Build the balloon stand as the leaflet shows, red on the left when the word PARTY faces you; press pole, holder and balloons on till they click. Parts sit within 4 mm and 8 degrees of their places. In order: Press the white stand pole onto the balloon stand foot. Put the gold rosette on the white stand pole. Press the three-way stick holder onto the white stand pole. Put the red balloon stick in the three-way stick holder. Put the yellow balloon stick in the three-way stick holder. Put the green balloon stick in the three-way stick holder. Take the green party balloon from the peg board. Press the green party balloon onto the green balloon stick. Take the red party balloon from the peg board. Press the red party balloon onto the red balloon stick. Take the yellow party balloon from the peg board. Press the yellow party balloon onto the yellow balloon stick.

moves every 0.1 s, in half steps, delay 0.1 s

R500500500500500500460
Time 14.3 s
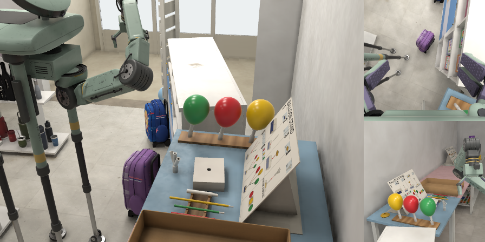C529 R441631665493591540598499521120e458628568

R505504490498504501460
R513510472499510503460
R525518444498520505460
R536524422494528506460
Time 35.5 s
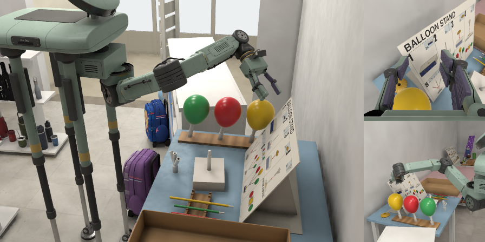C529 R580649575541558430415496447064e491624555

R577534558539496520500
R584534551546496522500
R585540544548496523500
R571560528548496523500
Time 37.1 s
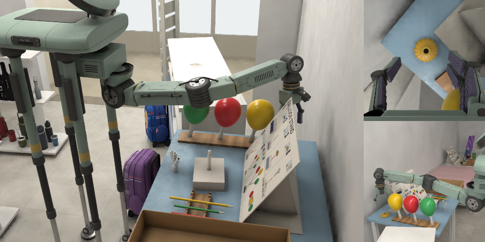C529 R606688585508599487416500445086e514648575

R499486503498494501500
R502522499498490501500
R506570492501488502500
R500592487501490502500
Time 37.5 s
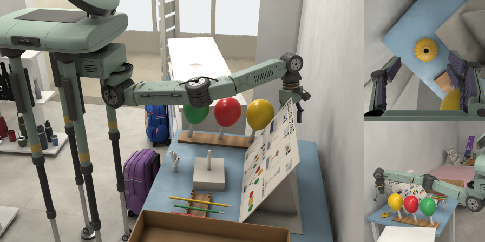C529 R606693584508599487420499440086e514651574

R496580489
R495568491
R502564493
R504550494
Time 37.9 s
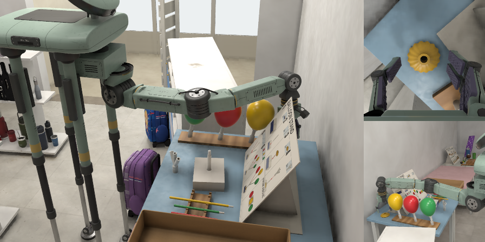C529 R606709582509599487421499438086e513659570

R502532495500498500460
R501516497500498500460
R500508500500500500460
R500502500500500500460
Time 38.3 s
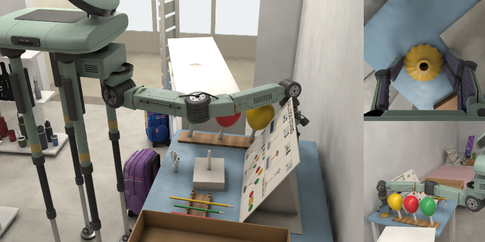C529 R606713582508599487422499438071e513661570

R499500498500500500460
R500500500500500500490
R500500500500500500490
R500500500500500500490
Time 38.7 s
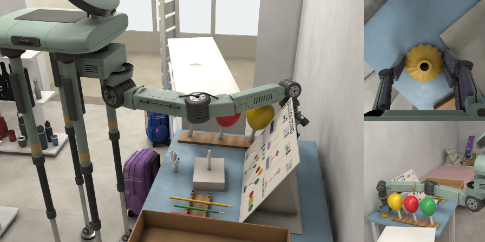C529 R606713582509599487422499438071e513661570

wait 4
R500502500
hold
hold
R499486503
R498468505
R499448509499500498500e501484504
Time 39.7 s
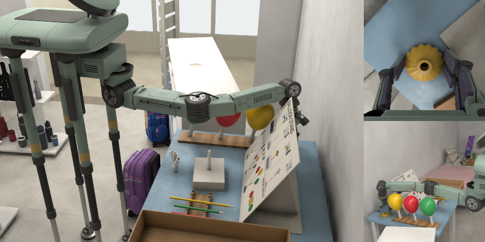C529 R606710582509599487422499438071e513660570

R502438512e503478508
R506422517499498498500
R507408521499496496500
R509396526497496497500
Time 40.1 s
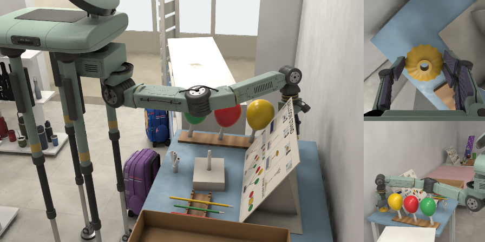C529 R606698585510599487422500437071e514655571

R509392525497496497500
R502394525497494497500
R488392521496494495500
R468400511
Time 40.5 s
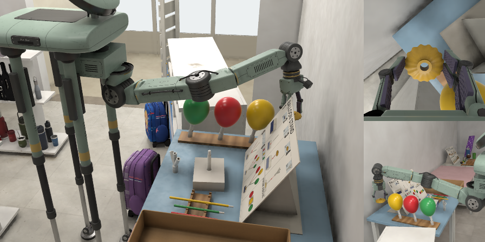C529 R607673590514598485425500434071e514641579

R448412501499496498500
R424432489
R408452479503498501500
R399474472503498503500e430480408
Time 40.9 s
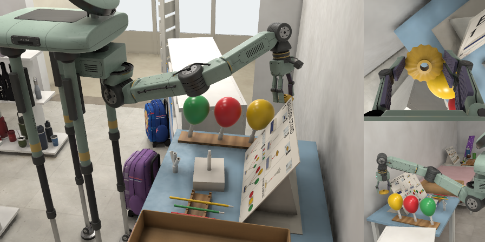C529 R595659590516597484426501432071e509635572

R396490469504498505500e425482414
R394504465505500507500e416480417
R392510464506502506500e413488420
R392512464
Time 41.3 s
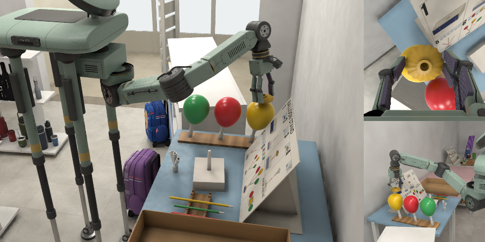C529 R571657582515598487427502432071e489630549

R394514465506500504500e410498436
R398514462505500507500e402488445
R397516460
R397518455504502505500
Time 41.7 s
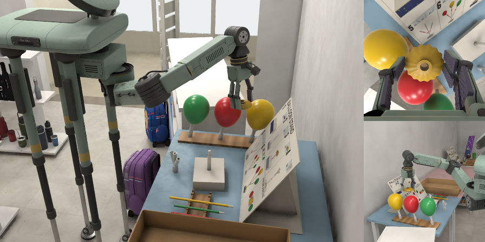C529 R549659574513599488426501432071e469629537

R402520452506502504500
R409522441e393504467
R415526432501502504500e391502474
R429532423e405518478
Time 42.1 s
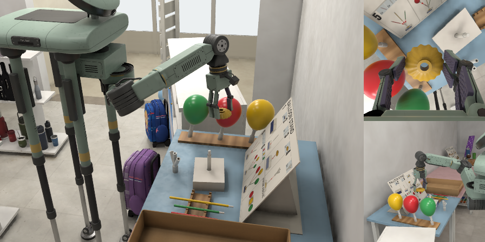C529 R533663564511599490426502433071e453632530

R445538415499504503500e419528482
R465542406499506503500e428508494
R482542407496506501500e447498500
R493542420
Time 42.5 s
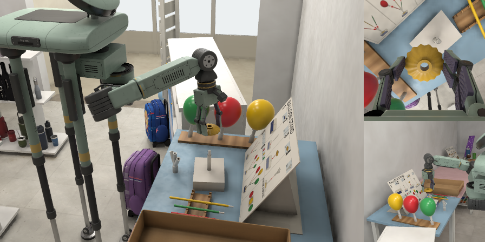C529 R522672544509599489424500435071e433634527

R500544441496502499500
R503540467497502499500
R501532485
R499518498
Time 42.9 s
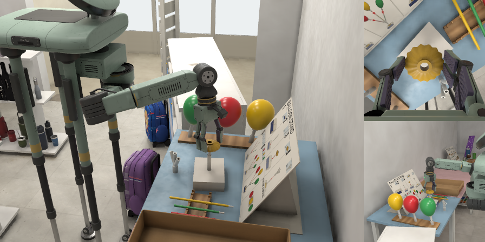C529 R523680536509599488423499436071e430638526

R500506500
hold
hold
R500506500
R501514502498500501500
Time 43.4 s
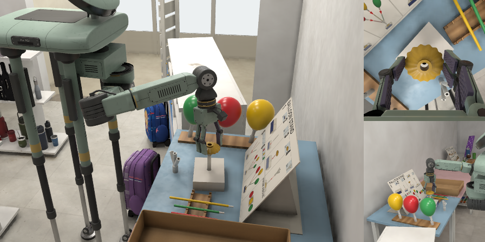C529 R522681536509599488423499436071e430639525

R501524502
R501530502
R500534500
R499534498
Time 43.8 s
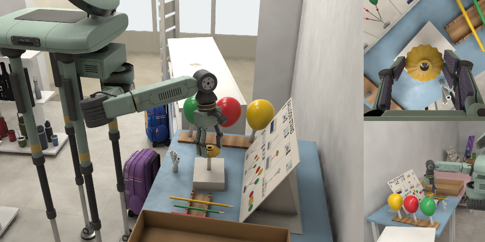C529 R523685536509599487423499436071e430641525

R500540500
R500546500
R500552500
R499552498
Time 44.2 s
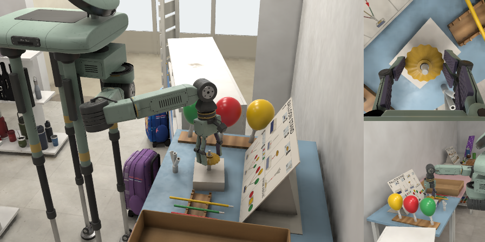C529 R523694536509599487423499436071e430644524

R500544500
R500528500
R500514500
R500504500
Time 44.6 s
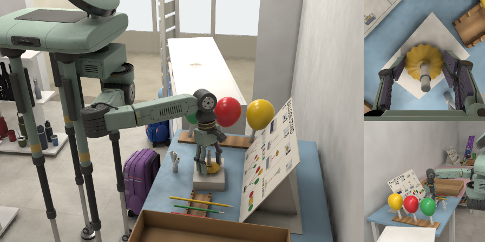C529 R523703536509599487423499436071e429649523

hold
hold
R500500500500500500515
hold
hold
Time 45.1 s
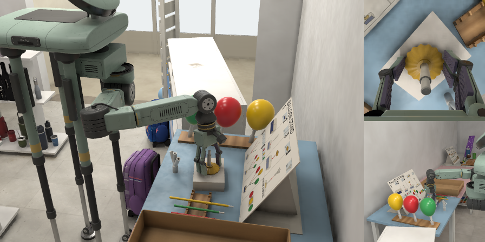C529 R523703536509599487423499436071e429649523

hold
hold
hold
R499490503
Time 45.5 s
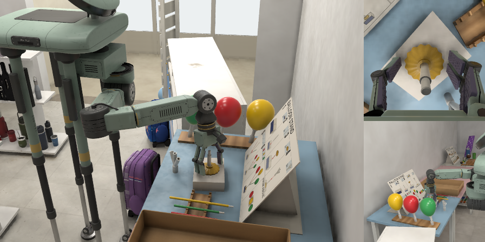C529 R523703536509599487423499436086e429649523

R497470503
R494444506
R493422509
R491412512e501464508
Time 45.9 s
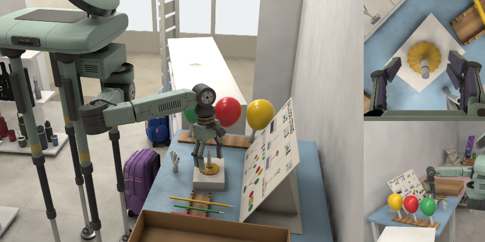C529 R522695537509599487423499436086e429646524

R492410513
R493428511
R496446508
R497472503
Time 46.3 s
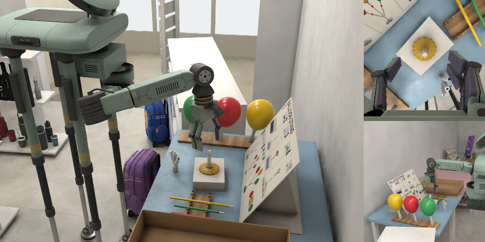C529 R520678539509599487423499436086e429638526

hold
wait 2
R500500500
hold
B498497500
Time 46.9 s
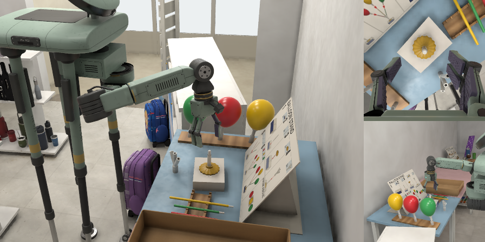C529 R520676540509599487423499436086e429636526

B494491500
B490485500
B486479500
B482473499
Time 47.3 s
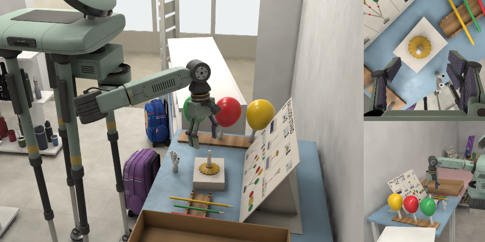C529 R515676536509599487423498436086e424636522

B479468499
B476464500
B474460500
R500500500 B473458500
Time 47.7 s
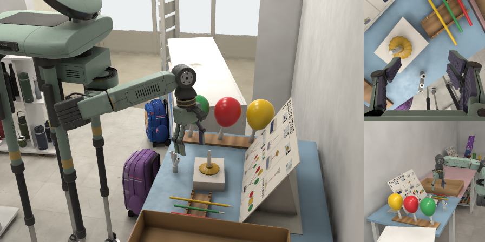C529 R503676526509599487423499436086e414636514

B472457499
B471456499
B471457499
B472458500
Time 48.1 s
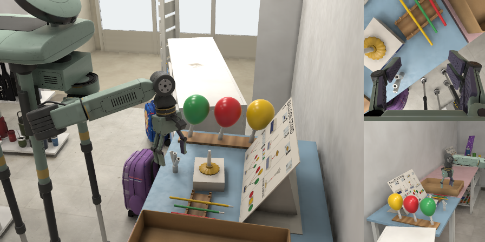C529 R487676512509599487423499437086e398636501

B474460500
B476463500
B479469499
B482473499
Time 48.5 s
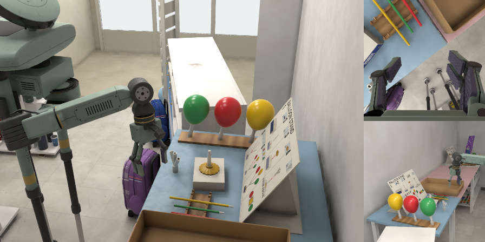C529 R472676499509599487423499437086e383636488

B486479500
B490484500
B494491500
hold
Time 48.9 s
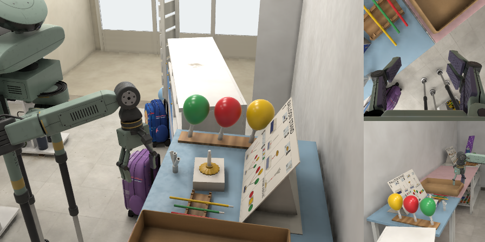C529 R464676493509599487423499437086e374636480

hold
hold
hold
hold
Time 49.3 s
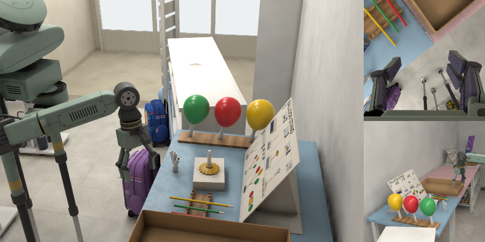C529 R464676493509599487423499437086e373636480

R505502513500490494506
R510506528497478486500
R517512547496464476500
R522518562494452470500
R525520570494446466500
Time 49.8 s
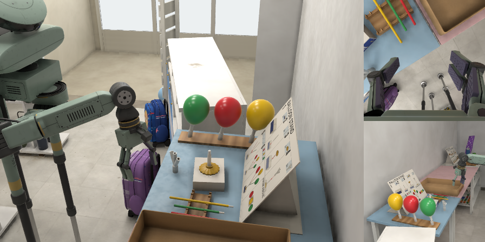C529 R466677498520597487433504426092e370640479

R524520574494442464500
R524518572494444466500
R524520574494444466500
R526520573496444465500
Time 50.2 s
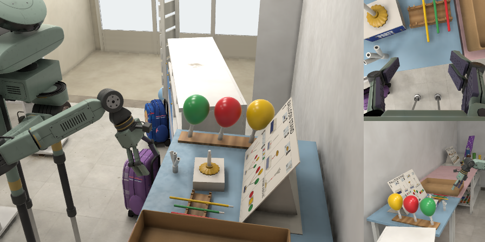C529 R471681513546589496469512406092e365654477

R525522576495442463500
R524520572495444463500
R522520575494444466500
R520518569495448468500
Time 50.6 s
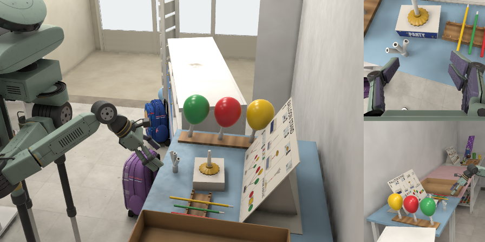C529 R476686528565575515511510401092e363672477

R518514562496454472500
R513510542497468480500
R508508527497478486500
R505506513
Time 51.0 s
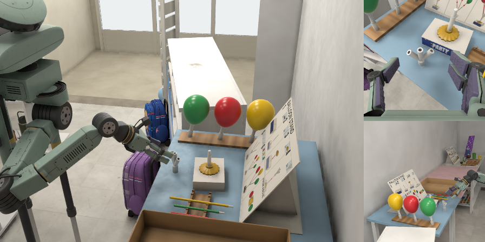C529 R480689541570561536545501410092e364688480

hold
R500500500502500499500
hold
hold
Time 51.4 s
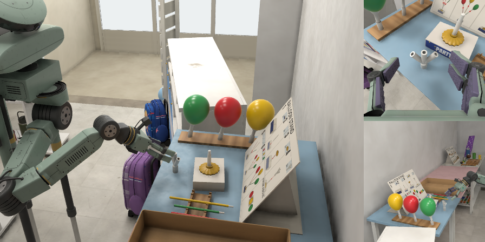C529 R480689542571560538547500412092e364689480

R513512508
R527524516
R540536522501500502500
R542538523
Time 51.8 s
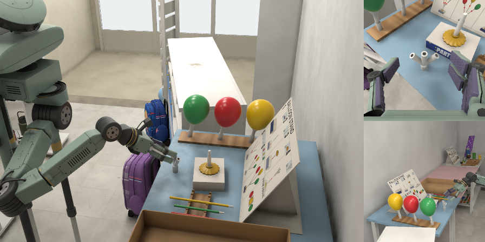C529 R484692544571560538547500412092e369691480

R536532519
R524522513500500500460
R511510507500500500460
R506504504500502500460
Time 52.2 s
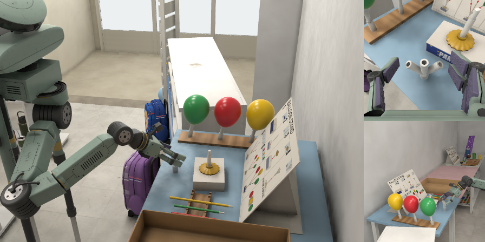C529 R491698548570560538548501412091e375693480

R503500501500502500460
R500500500500500500460
R499500498500500500460
R499500498500500500490
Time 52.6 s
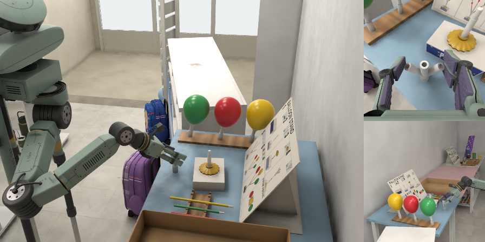C529 R491698548570560538547501412070e376693480

R500500500500500500490
R500500500500500500490
hold
hold
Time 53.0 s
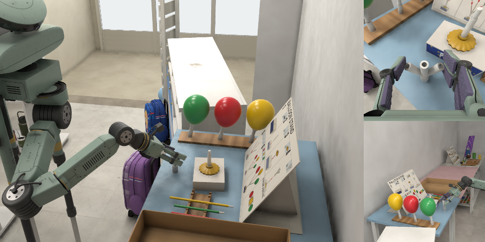C529 R491698548570560538547501412069e376693480

R500484500
R502466499
R509454497499504498500
R521450493499510498500
R540442486500520500500
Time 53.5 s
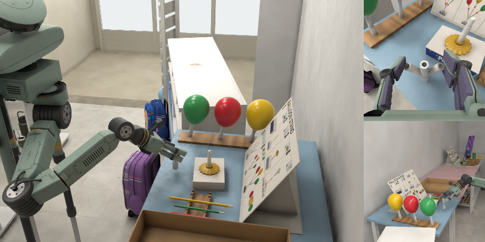C529 R492692548571560537545500411069e379687479

R555432481500530500500
R564430477500534500500
R570428475499538498500
R573430474499540498500
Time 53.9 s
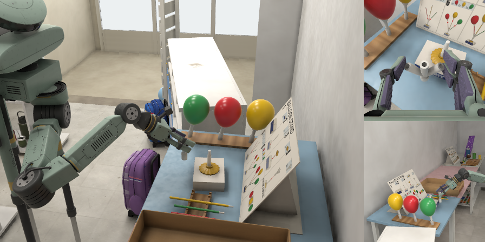C529 R502680544576560524529501404069e390677477

R574432476499540498500
R568444476499536498500
R558462479499530498500
R539488484499522498500
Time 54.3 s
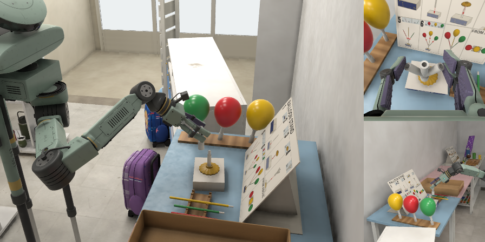C529 R516666539580560503503500400069e406662480

R520508491500512500500
R507512495
hold
R500502500
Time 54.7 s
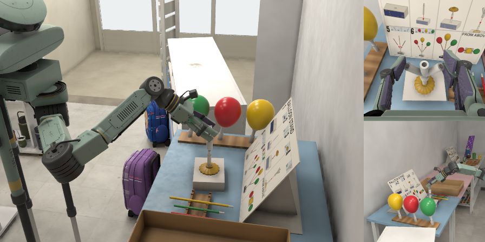C529 R522666537580560494492501400069e412660482

hold
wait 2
R500502500
R500506500500502500500
R500510500
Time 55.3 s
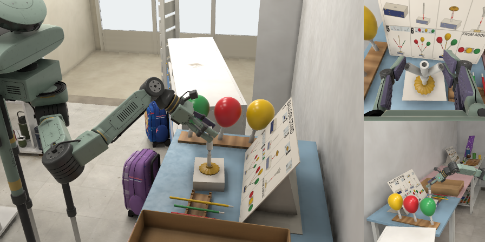C529 R522666537580560494492501400069e412660482

R500510500
R500512500
R500512500
R500512500
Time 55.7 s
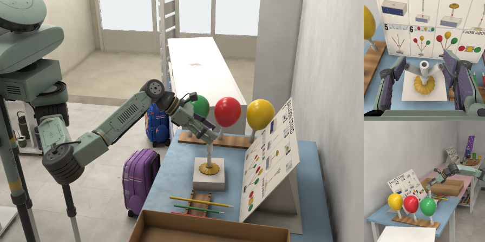C529 R522669537580560494492501400069e411661482

R500510500
R499510498
R500512500
R500512500
